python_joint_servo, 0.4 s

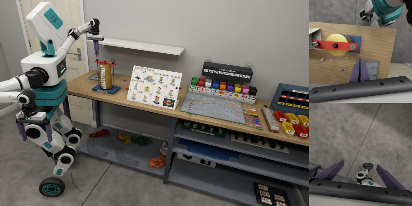R joints 93 137 -87 131 -88 95 -89, 131 -521 37, 0 0 -100, -99 13 0, 128. L joints 156 58 -119 98 -53 114 117, 350 339 312, 0 0 -100, -98 20 0, 3. Torso joints 313. Base. Camera 623 -1436 750, 14 88 -46, 99 -12 7
right.servo_j([1.620, 2.392, -1.517, 2.279, -1.543, 1.664, -1.554])
right.gripper.move(0.128)
left.servo_j([2.726, 1.011, -2.084, 1.706, -0.928, 1.995, 2.049])
left.gripper.move(0.003)
torso.move(0.313)
base.move(0.000, 0.000, 0.000)

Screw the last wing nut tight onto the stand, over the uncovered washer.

right.servo_j([1.620, 2.392, -1.515, 2.280, -1.542, 1.665, -1.554])
left.servo_j([2.750, 0.867, -2.126, 1.698, -0.824, 1.891, 2.633])
left.gripper.move(0.000)
